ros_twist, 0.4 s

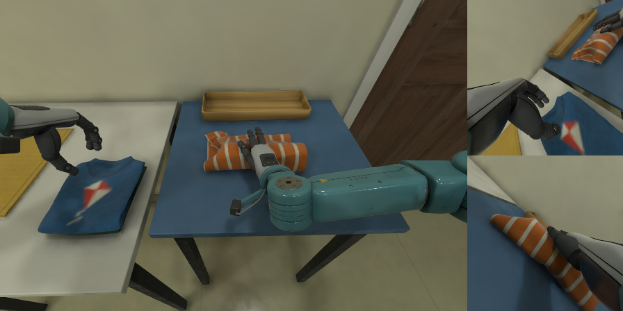R 560 -53 2, 40 4 -91, 91 9 41, 29, tips 55 104 74, 27 144 96, 4 153 102. L 486 302 129, -1 0 -100, -99 14 1, 49, tips 15 -15 124, 21 -79 125, 4 -79 125. Base. Head 1 48. Camera 228 1 423, 67 1 -74, 2 -100 0

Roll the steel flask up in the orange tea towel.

right_twist: {linear: {x: -0.109, y: -0.002, z: 0.004}, angular: {x: 0.00, y: 0.00, z: 0.00}}
right_gripper: {position: 0.031}
right_thumb: {thumb_x: 0.002, thumb_y: -0.002, thumb_z: 0.002}
right_index: {index_x: 0.000, index_y: 0.000, index_z: 0.000}
right_middle: {middle_x: 0.000, middle_y: 0.000, middle_z: 0.000}
left_twist: {linear: {x: 0.000, y: 0.000, z: 0.000}, angular: {x: 0.00, y: 0.00, z: 0.00}}
left_gripper: {position: 0.050}
left_thumb: {thumb_x: 0.000, thumb_y: 0.000, thumb_z: 0.000}
left_index: {index_x: 0.000, index_y: 0.000, index_z: 0.000}
left_middle: {middle_x: 0.000, middle_y: 0.000, middle_z: 0.000}
cmd_vel: {linear: {x: 0.000, y: 0.000}, angular: {z: 0.000}}
head: {pan: 0.00, tilt: 0.00}
